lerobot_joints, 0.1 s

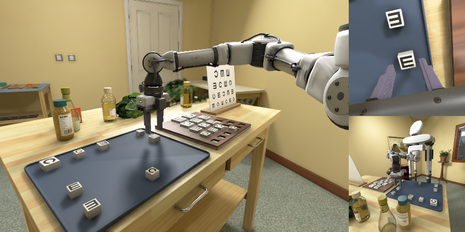R joints 50 103 -95 101 -78 83 50, 752 5 52, 0 0 -100, -1 -100 0, 44. Torso joints 655. Base. Camera 284 430 288, 63 -72 -29, -75 -66 1
{"j1.pos": 49.8, "j2.pos": 103.2, "j3.pos": -95.1, "j4.pos": 100.8, "j5.pos": -78.0, "j6.pos": 82.6, "j7.pos": 50.3, "grip.pos": 40, "t1.pos": 654.9, "forward.pos": 0.0, "left.pos": 0.0, "turn_left.pos": 0.0}

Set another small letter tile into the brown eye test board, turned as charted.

{"j1.pos": 49.7, "j2.pos": 102.6, "j3.pos": -95.8, "j4.pos": 100.9, "j5.pos": -78.7, "j6.pos": 82.0, "j7.pos": 50.6, "grip.pos": 40, "t1.pos": 654.8, "forward.pos": 0.0, "left.pos": 0.0, "turn_left.pos": 0.0}
